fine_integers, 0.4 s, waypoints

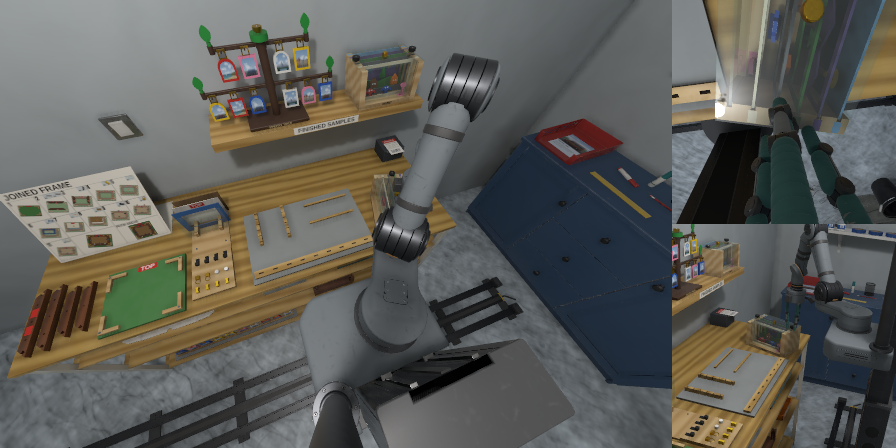R 381 -263 159, 0 0 -100, 59 -81 0, 39. Camera 5 145 864, 51 -18 -84, -34 -94 0
38066,-26295,15900,-29844,-9725,-12,3945

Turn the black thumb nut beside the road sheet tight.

38081,-26264,15882,-25208,-18635,-67,0
